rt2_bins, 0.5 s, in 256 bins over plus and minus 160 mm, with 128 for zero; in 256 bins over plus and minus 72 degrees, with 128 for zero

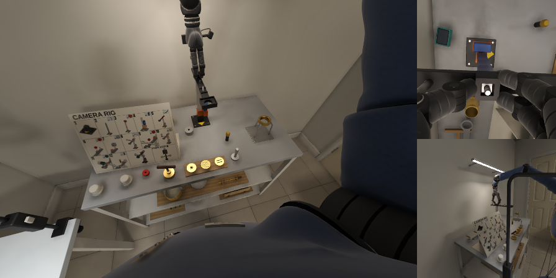R 804 -114 329, -7 -2 -100, -100 -4 7, 24, tips 0 -22 175, 15 24 179, -15 24 178. Base. Camera 131 -21 659, 60 -13 -78, -22 -98 0

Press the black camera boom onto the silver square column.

0 128 128 120 128 128 128 241 128 128 128 128 128 128 128 128 128 128 128 128
